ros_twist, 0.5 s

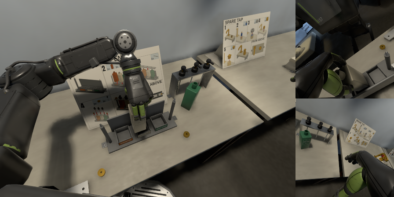R 381 -394 314, 0 0 -100, 100 0 0, 96, tips 15 -12 123, 21 106 124, 4 106 125, -13 107 122, -28 104 102. L 359 83 183, -1 1 -100, 88 48 0, 46, tips 15 -14 124, 24 -75 126, 7 -75 125, -10 -43 56, -22 -42 51. Base. Head 7 50. Camera 99 8 569, 64 8 -77, 12 -99 0

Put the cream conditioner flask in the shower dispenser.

right_twist: {linear: {x: 0.000, y: 0.000, z: 0.000}, angular: {x: 0.00, y: 0.00, z: 0.00}}
right_gripper: {position: 0.096}
right_thumb: {thumb_x: 0.000, thumb_y: 0.000, thumb_z: 0.000}
right_index: {index_x: 0.000, index_y: 0.000, index_z: 0.000}
right_middle: {middle_x: 0.000, middle_y: 0.000, middle_z: 0.000}
right_ring: {ring_x: 0.000, ring_y: 0.000, ring_z: 0.000}
right_little: {little_x: 0.000, little_y: 0.000, little_z: 0.000}
left_twist: {linear: {x: 0.014, y: -0.006, z: -0.003}, angular: {x: 0.00, y: 0.00, z: 0.00}}
left_gripper: {position: 0.031}
left_thumb: {thumb_x: 0.000, thumb_y: 0.000, thumb_z: 0.000}
left_index: {index_x: 0.000, index_y: 0.000, index_z: 0.000}
left_middle: {middle_x: 0.000, middle_y: 0.000, middle_z: 0.000}
left_ring: {ring_x: 0.000, ring_y: 0.000, ring_z: 0.000}
left_little: {little_x: 0.000, little_y: 0.000, little_z: 0.000}
cmd_vel: {linear: {x: 0.000, y: 0.000}, angular: {z: 0.000}}
head: {pan: 0.00, tilt: 0.00}
